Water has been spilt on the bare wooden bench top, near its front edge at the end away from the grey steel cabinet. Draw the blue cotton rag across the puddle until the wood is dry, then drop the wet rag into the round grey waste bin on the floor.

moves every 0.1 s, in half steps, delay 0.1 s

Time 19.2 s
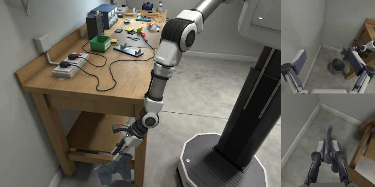C537 R479662362441577476462500593039e534549402 L578565290405532499495487599096e662478277

hold
hold
R501498503499500502540
R505482504500500500540
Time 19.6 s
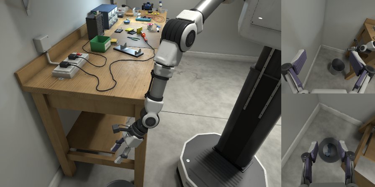C537 R479662361441577476462500593059e534549401 L578565290405532499495487599096e662478277

R511460505502500501537
R517434505
R525418507504502500500
R524418506506502501500
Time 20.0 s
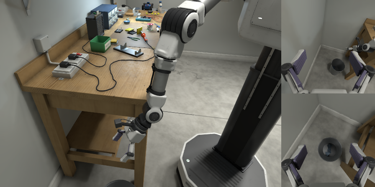C537 R483651362440577477462499593096e532535396 L578565290405531499495487599096e662478277

R519430506506502501500
R513456506
R505478504
hold
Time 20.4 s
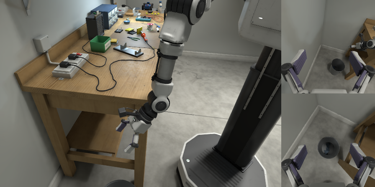C537 R486641363440577479463496593096e534524393 L578565290405531499495487599096e662478277

hold
hold
R501498503
hold
